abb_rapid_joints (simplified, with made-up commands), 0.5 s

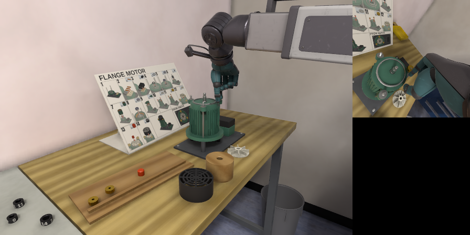R joints 7 94 65 -33 -82 70, 629 -163 1006, -1 3 -100, 25 -97 -3, 11, tips 15 25 122, 15 65 123, 7 36 87, -8 32 78, -18 32 70. Torso joints 667. Base. Camera 296 500 1194, 58 -74 -33, -80 -60 -4
MoveAbsJ [7.0,94.4,65.5,-32.8,-81.7,69.9], v10, fine, tool0;
g_MoveTo 10.5;
Set_thumb [14.8,25.2,121.8];
Set_index [15.3,65.1,122.6];
Set_middle [6.5,36.2,86.5];
Set_ring [-8.3,31.6,78.1];
Set_little [-18.3,32.0,70.1];
Set_torso [667.2];
Set_base [0.0,0.0,0.0];

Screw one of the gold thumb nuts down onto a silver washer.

MoveAbsJ [5.1,96.0,61.0,-32.9,-83.8,70.2], v40, fine, tool0;
g_MoveTo 16.5;
Set_thumb [14.9,25.1,121.9];
Set_index [14.2,78.5,123.1];
Set_middle [6.5,36.2,86.6];
Set_ring [-8.3,31.6,78.0];
Set_little [-18.1,32.2,70.4];
